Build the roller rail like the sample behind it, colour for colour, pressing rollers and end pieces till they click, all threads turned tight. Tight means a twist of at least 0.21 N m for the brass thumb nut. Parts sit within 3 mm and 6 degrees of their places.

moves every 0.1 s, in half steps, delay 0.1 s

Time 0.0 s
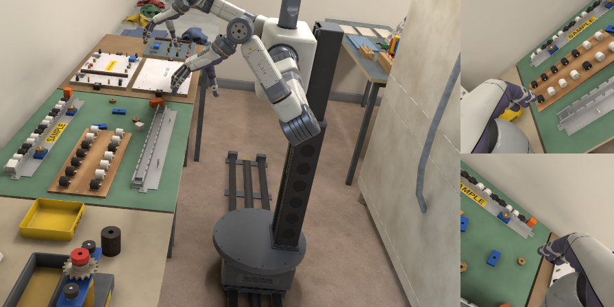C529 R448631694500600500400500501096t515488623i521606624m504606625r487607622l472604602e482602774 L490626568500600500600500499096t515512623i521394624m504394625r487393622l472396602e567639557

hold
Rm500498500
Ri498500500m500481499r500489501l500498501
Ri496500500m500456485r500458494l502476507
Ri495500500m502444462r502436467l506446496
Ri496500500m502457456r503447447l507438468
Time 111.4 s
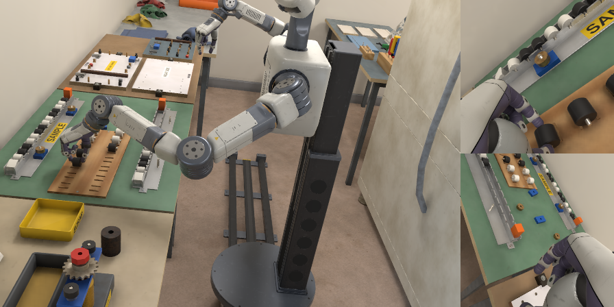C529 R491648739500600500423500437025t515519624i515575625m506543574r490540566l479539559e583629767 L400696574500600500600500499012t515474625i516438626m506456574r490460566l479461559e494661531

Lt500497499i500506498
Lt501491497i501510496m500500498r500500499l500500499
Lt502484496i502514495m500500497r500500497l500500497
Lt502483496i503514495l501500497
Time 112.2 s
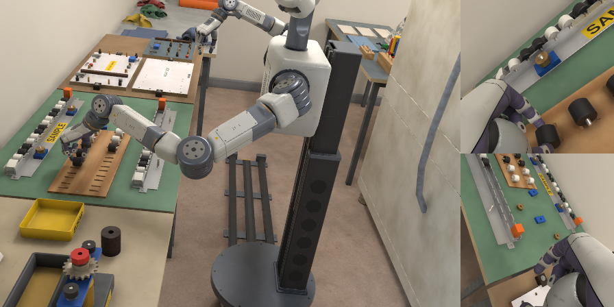C529 R491648739500600500423500437025t515519624i515575625m506543574r490540566l479539559e583629767 L400693574500600500600500499010t515474624i517440626m506456569r490460561l479460555e494660531

L546462544i501515494m500500497r500500497l500500498
L569480566
L578492577
L579498579t502485496m500500497r499499498l500499498e505514505
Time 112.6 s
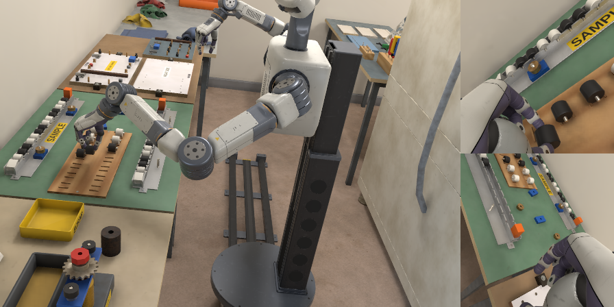C529 R491648739500600500423500437025t515519624i515575625m506543574r490540566l479539559e583629767 L412688586500600500600500500010t515474624i516440626m506456567r491460559l479461553e495662530

L579500579
L581502580
L579502579m500499498r500499499l500499499
L579500579
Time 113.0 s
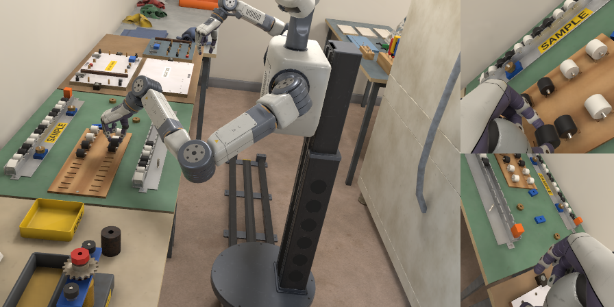C529 R491648739500600500423500437025t515519624i515575625m506543574r490540566l479539559e583629767 L428688602500600500600500500011t515474624i516440626m506456564r490459557l478459551e496665534

L579500579
L578500577t501485496r500499499l500499500
L576500575e488516548
L567506566e490514544
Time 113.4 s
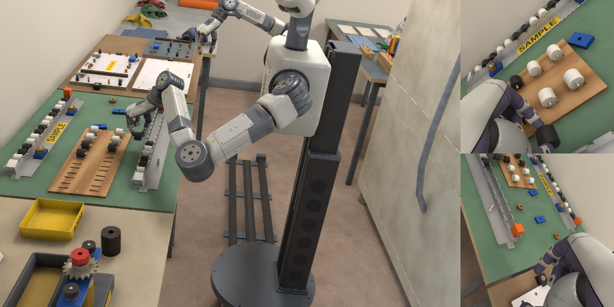C529 R491648739500600500423500437025t515519624i515575625m506543574r490540566l479539559e583629767 L445688617500600500600500500011t515474624i515440626m506455563r490458556l478458551e494670543

L546514546
L525518525
L509510509
L502502502
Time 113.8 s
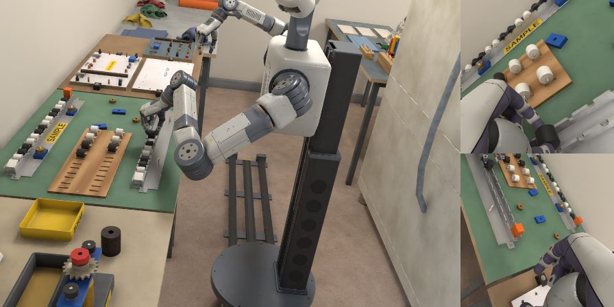C529 R491648739500600500423500437025t515519624i515575625m506543574r490540566l479539559e583629767 L452691624500600500600500500011t515474624i515440626m506455563r490458556l478458551e493672547

L500500500
hold
L498504500
L496510501
L496516501
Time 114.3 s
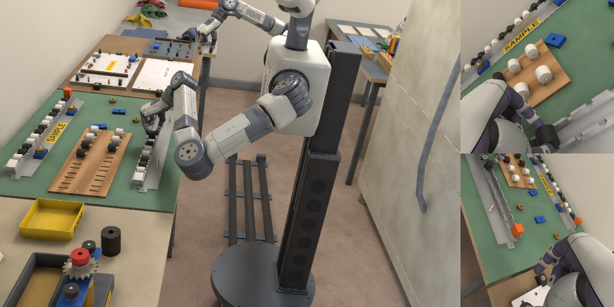C529 R491648739500600500423500437025t515519624i515575625m506543574r490540566l479539559e583629767 L452691624500600500600500499011t515474624i515440626m506455563r490458556l478458551e494672547

L498520500
L500522500
L500520500
L500514498
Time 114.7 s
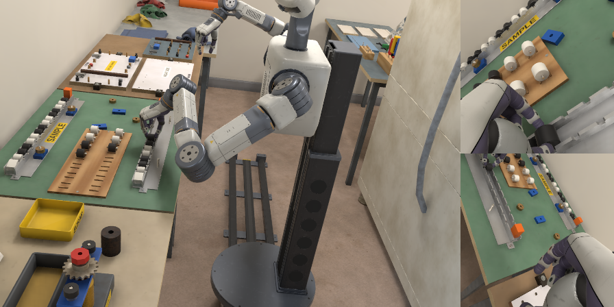C529 R491648739500600500423500437025t515519624i515575625m506543574r490540566l479539559e583629767 L451695624500600500600500499011t515474624i515440626m506455563r490458556l478458551e495674547

hold
hold
L500502500t501492498i501508498
L500498500t500499500i500501500
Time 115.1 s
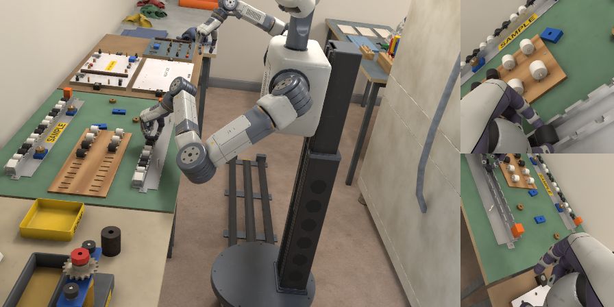C529 R491648739500600500423500437025t515519624i515575625m506543574r490540566l479539559e583629767 L451696624500600500600500499011t515474624i516440626m506455563r490458556l478458551e495674547

L498488500t500502500i500498500
L494476499t500504500i500496500
L486474500t500507500i499489500m500500502r500501502l500501501
L480482499i499490500m500502504r500501504l501502503
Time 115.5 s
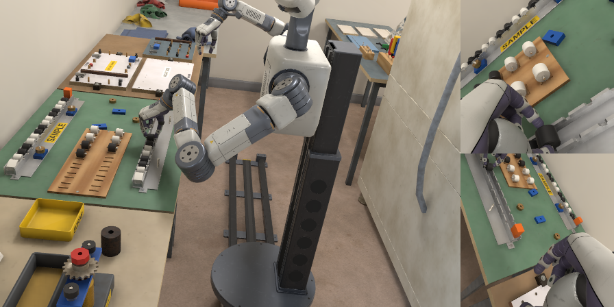C529 R491648739500600500423500437025t515519624i515575625m506543574r490540566l479539559e583629767 L450692624500600500600500499018t515478624i515435626m506455563r490458556l478458551e494673547

L478494499t500501500m500501508l501502506
L480502499t500498500i500498499m500501504r500501507l500501504
L488508500m500500502r500501505
L496512501t500498500i500501500m500500502r500501505l500500502
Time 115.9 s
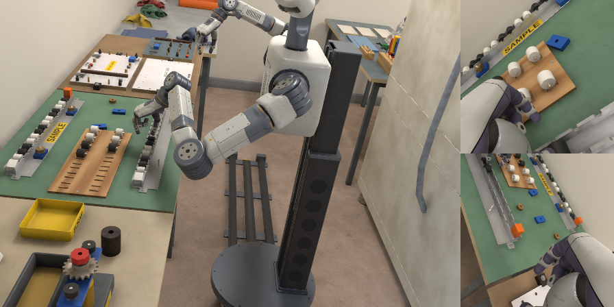C529 R491648739500600500423500437025t515519624i515575625m506543574r490540566l479539559e583629767 L446692624500600500600500499021t515479624i515428625m506456569r490460563l478460556e493672548

L502520500m500499503r500500502
L502526500m500499503r500500502
L502534500m500500502l500500502
L500542498m500500502
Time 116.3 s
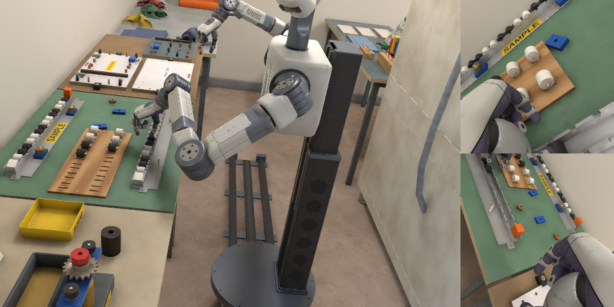C529 R492648739500600500423500437025t515519624i515575625m506543574r490540566l479539559e583629767 L446693624500600501600500499020t514477624i515428626m506456572r490460566l478460558e494673548

L498544498e509510491
Lt502501502m500500502l501501501
Lt503502502
hold
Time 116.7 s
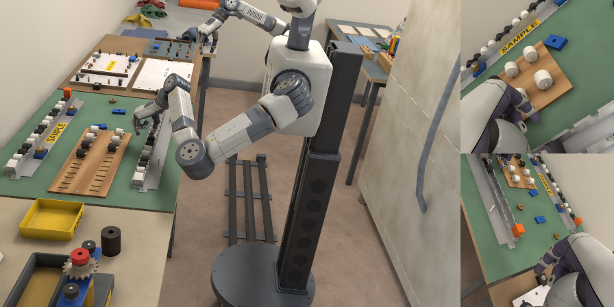C529 R492648739500600500423500437025t515519624i515575625m506543574r490540566l479539559e583629767 L446693625501600501600499499019t513476623i515428626m506456574r490460566l479461560e493672548

L497538494t504510502i500494500
L497520494t504513502i500493500
L489498493t504515502
L460486487t503515501
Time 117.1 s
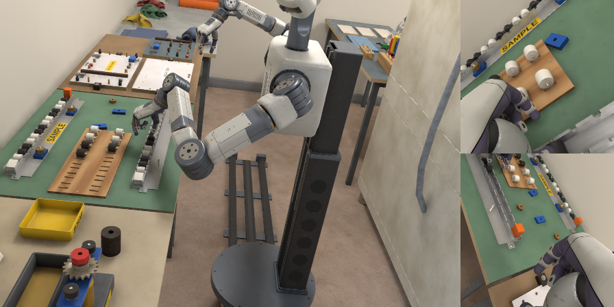C529 R491648739500600500423500437025t515519624i515575625m506543574r490540566l479539559e583629767 L445693624502600500600498499027t516482625i515422626m506456574r490460566l479461560e493672548

L429478479t502513500
L408482472t499500500
L406494472t497495500
L424508478
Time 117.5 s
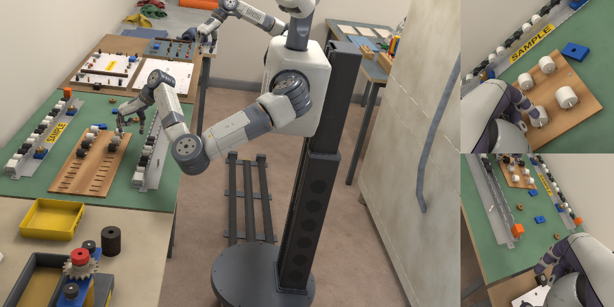C529 R491648739500600500423500437025t515519624i515575625m506543574r490540566l479539559e583629767 L429690619501600500600499499036t516490625i515421626m506456574r490460566l479461560e490667548

L452514486e494488499
L479510495t500498499
hold
hold
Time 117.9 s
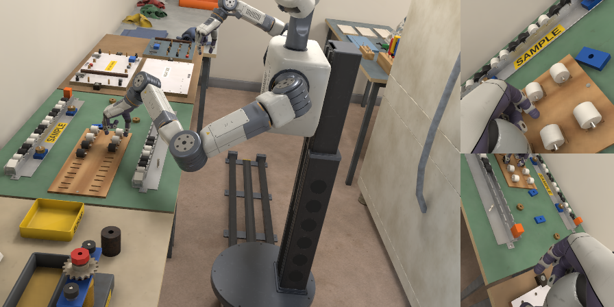C529 R491648739500600500423500437025t515519624i515575625m506543574r490540566l479539559e583629767 L422692617500600500600500499032t515486624i515421626m506456574r490460566l479461560e489665548

hold
L500514500t500495500i500506500
L500526500
L500524500i500506499
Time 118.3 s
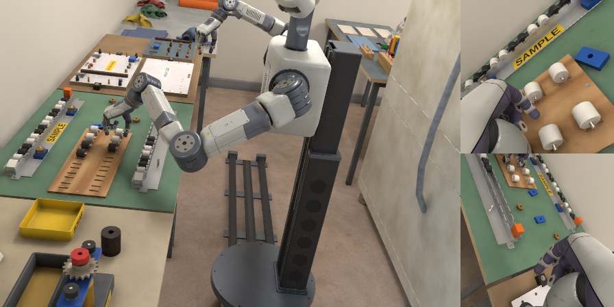C529 R491648739500600500423500437025t515519624i515575625m506543574r490540566l479539559e583629767 L422694617500600500600500499027t515483624i515425626m506456574r490460566l479461560e490666548

L500512500t500496500i500507499
L500504500t500496500i500506500
Li500504500
Lt500496500i500504500
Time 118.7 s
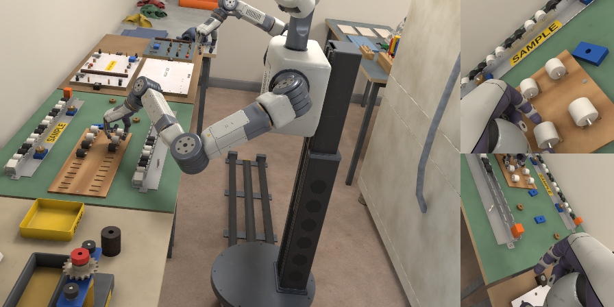C529 R491648739500600500423500437025t515519624i515575625m506543574r490540566l479539559e583629767 L422696617500600500600500499019t515478624i515431625m506456574r490460566l479461560e490667548

Lt500496500i500505500
Lt500496500
Lt499496500i500504500
Lt500496500i501505500
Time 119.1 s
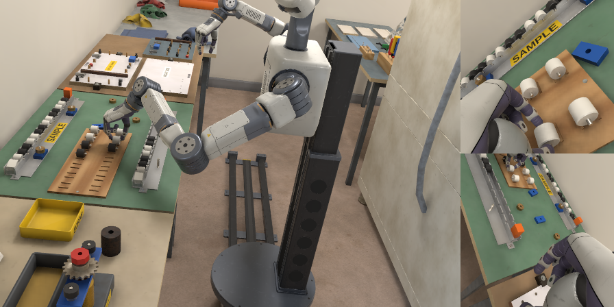C529 R491648739500600500423500437025t515519624i515575625m506543574r490540566l479539559e583629767 L422696617500600500600500499013t515474624i515436625m506456574r490460566l479461560e490667548

Lt500496500i501505500
Lt500499500i500502500
Lt501493499i501507498m500500499r500500499l500500499
Lt501488497i502512496m500500497r500500497l500500497
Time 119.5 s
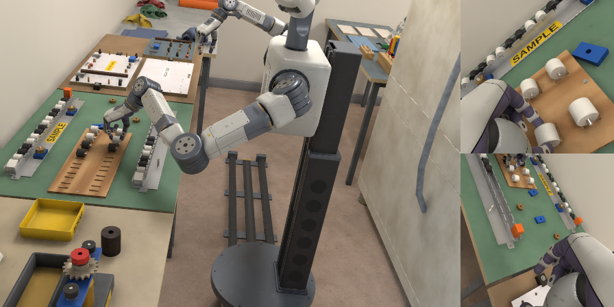C529 R491648739500600500423500437025t515519624i515575625m506543574r490540566l479539559e583629767 L422696617500600500600500499011t515473625i515437626m506456574r490460566l479461560e490667548

L500500500t501485496i502514495l501500497
Lm500500497r500500497
L502484502t501484496i502516495m500500497r500500497l501499497
L507466505m500500497r500500497
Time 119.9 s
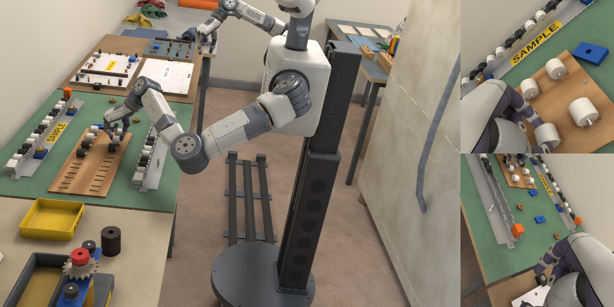C529 R491648739500600500423500437025t515519624i515575625m506543574r490540566l479539559e583629767 L422695617500600500600500499010t515472624i515438625m506456570r490460563l479461556e490667548

L531458518m500500497r500500497
L561470532m500500497r500500497l500500498
L582482544
L587494547m500500497r500499497l500500498
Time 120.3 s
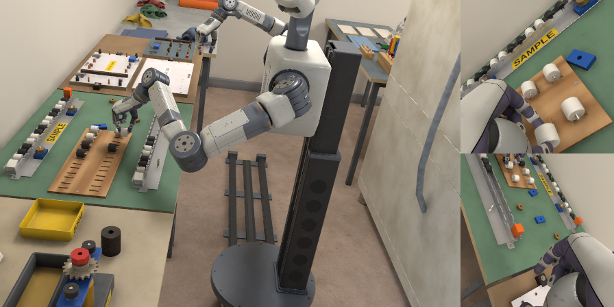C529 R491648739500600500423500437025t515519624i515575625m506543574r490540566l479539559e583629767 L433688623500600500600500499010t515472625i515438626m507456567r491460559l479460553e489667550

L587500547e503516524
L585502547m500500497l500499499e501514526
L565508536
L541516523t502485496m500499498r499499499l500499499
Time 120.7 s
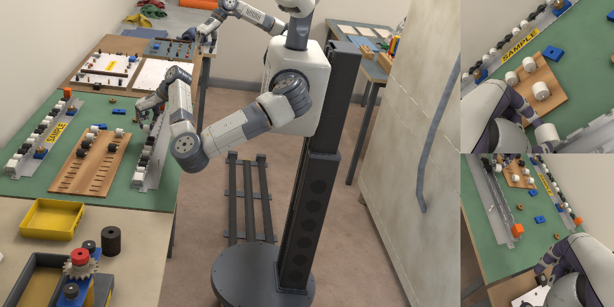C529 R491648739500600500423500437025t515519624i515575625m506543574r490540566l479539559e583629767 L449689632500600500600500499010t515472625i515438626m507456564r491459557l479459552e490670555

L517514510
L504508503
L500502500r500498499l500499499
hold
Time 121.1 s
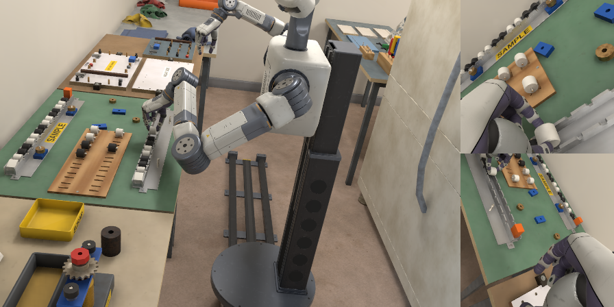C529 R491648739500600500423500437025t515519624i515575625m506543574r490540566l479539559e583629767 L452691633500600500600500499010t515472625i515438626m507455563r490458556l478458551e491672556

hold
L500506500
L498512498
L498518498
L500520498
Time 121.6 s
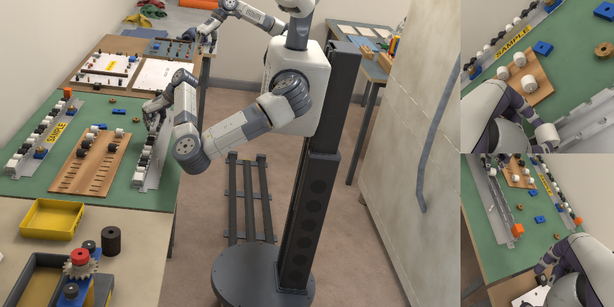C529 R491648739500600500423500437025t515519624i515575625m506543574r490540566l479539559e583629767 L452692633500600500600500499010t515472625i515438626m507455563r490457556l478458550e492673555

L500520500
L500516500
L500510500
hold
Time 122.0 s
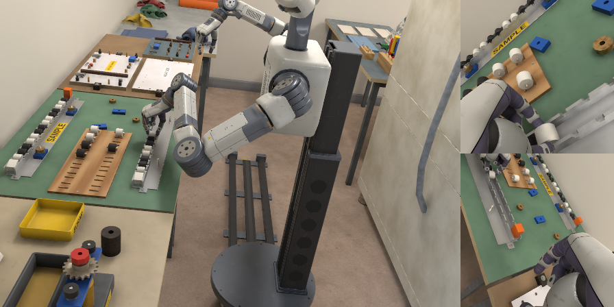C529 R491648739500600500423500437025t515519624i515575625m506543574r490540566l479539559e583629767 L452696633500600500600500499010t515472625i515438626m507455563r490457556l478458550e493674555

hold
Lt501491498i502509497
L500498500t500498500i500502500
L498486500t500502500i500498500
L494474499t500504500i499496500
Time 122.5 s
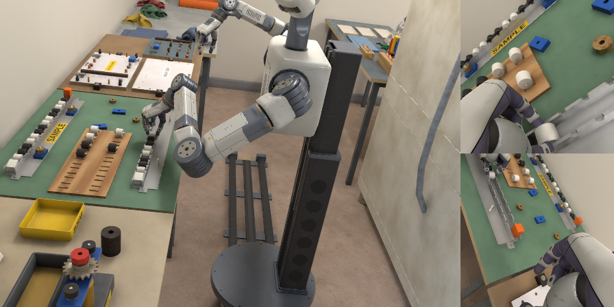C529 R491648739500600500423500437025t515519624i515575625m506543574r490540566l479539559e583629767 L452696633500600500600500499012t515473625i515437626m507455563r490457556l478458550e492674555

L486474500t500508499i500491499m500500502r500501501l500501501
L478482501i500491499m500499504r500501502l501503503
L476494501t500502500i500494500m500501505r500502506l500501504
L478504501i500499500m500500506r500501504l501502504
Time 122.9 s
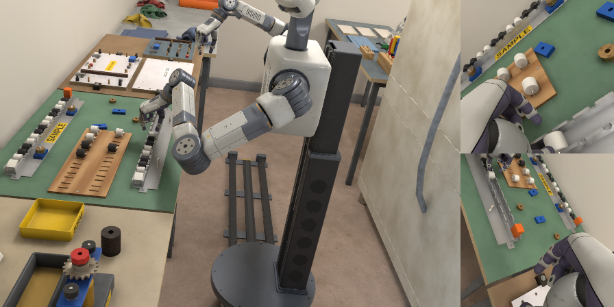C529 R491648739500600500423500437025t515519624i515575625m506543574r490540566l479539559e583629767 L448691633500600500600500499023t515480624i515429625m507454565r490458557l478460552e491672556

L486510500m500501505r500503504l500501505
L496512501m500501505r500501505
L502520500m500500502l500500503
L502526500m500500502l501500502
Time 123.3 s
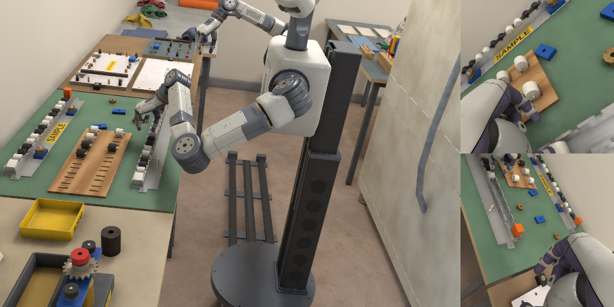C529 R491648739500600500423500437025t515519624i515575625m506543574r490540566l479539559e583629767 L446693633500600500600500499021t516478625i515428625m507456572r490460564l478461558e491672556

L502534498m500500502
L500542498r500500501
L498544496t500501501
Lt501502501
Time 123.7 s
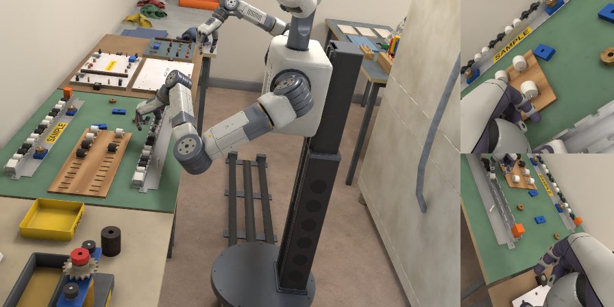C529 R492647739500600500423500437025t515519624i515575625m506543574r490540566l479539559e583629767 L447693633500600501600500499019t514476623i515428625m507456574r490460566l479461559e491673556

hold
Lt502503502
L498538496t502511502i500493500
L495518495t503513502i500492500e501498492
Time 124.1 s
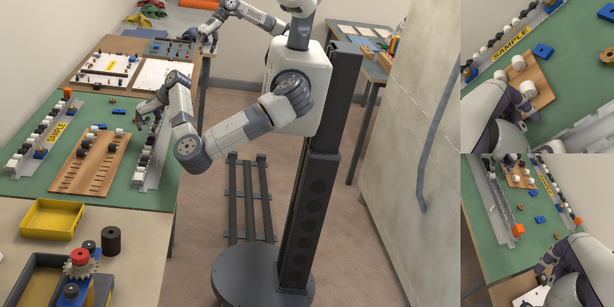C529 R492648739500600500423500437025t515519624i515575625m506543574r490540566l479539559e583629767 L446693633501600501600499499019t514476623i515428625m507456574r490460566l479461559e491673556

L489494493t503515502
L458480483t502516502
L426472473t500511500
L405478464t499499499
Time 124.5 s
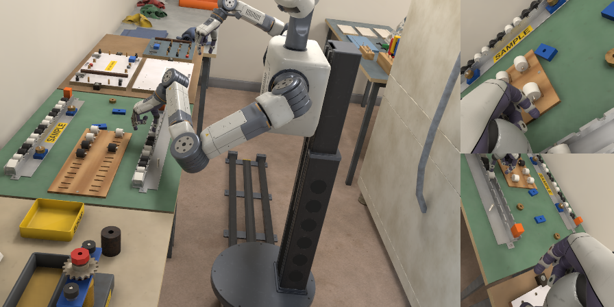C529 R491648739500600500423500437025t515519624i515575625m506543574r490540566l479539559e583629767 L440691631501600500600499499037t517491625i515421625m507456574r490460566l479461559e489669555

L396492463t499494499
L390500462e483468496
L392500464t499496500
L394500461
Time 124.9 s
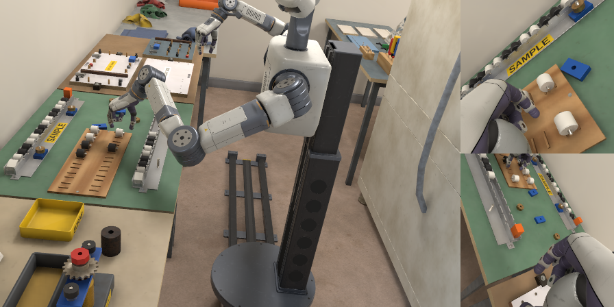C529 R491648739500600500423500437025t515519624i515575625m506543574r490540566l479539559e583629767 L419689624501600500600499499033t516487624i515421625m507456574r490460566l479461559e485662555

L401502464
L424510474
L454520484
L479516495
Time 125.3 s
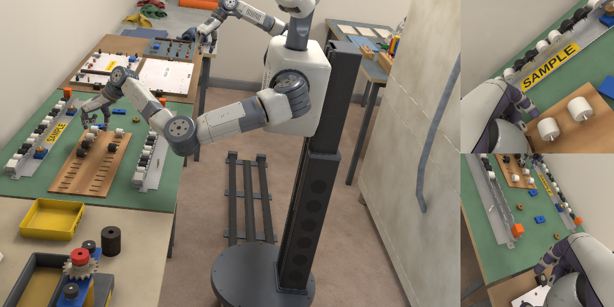C529 R491648739500600500423500437025t515519624i515575625m506543574r490540566l479539559e583629767 L401691617501600500600499499032t515486624i515421625m507456574r490460566l479461559e483658559

hold
hold
hold
L500514500t500496500i500505500
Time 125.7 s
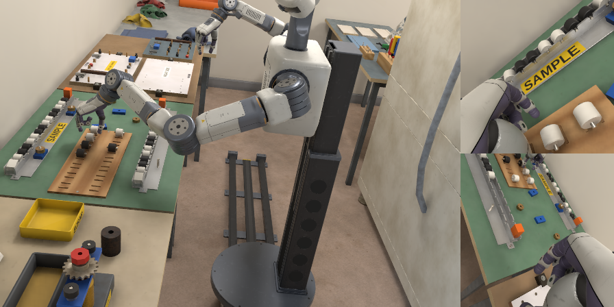C529 R491648739500600500423500437025t515519624i515575625m506543574r490540566l479539559e583629767 L400692617500600500600500499032t515486624i515421625m507456574r490460566l479461559e483659559

L500526500
L502524500t500496500i500505500
L500512500t500496500i500505500
Lt500496500i500505500
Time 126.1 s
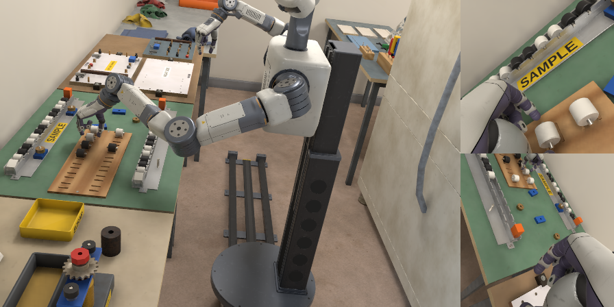C529 R491648739500600500423500437025t515519624i515575625m506543574r490540566l479539559e583629767 L400696617500600500600500499026t515482624i515426625m507456574r490460566l479461559e484660559

Lt500496500i500505500
Lt500496500i500505500
Lt500496500i500505500
Lt500495500i500505500
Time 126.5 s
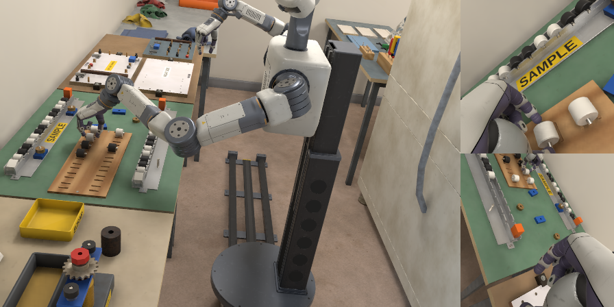C529 R491648739500600500423500437025t515519624i515575625m506543574r490540566l479539559e583629767 L400696617500600500600500499018t515477625i515432625m507456574r490460566l479461559e484660559

Lt500495500i500505500
Lt500495500i500505500
Lt499495500i500505500
Lt500498499i500502499
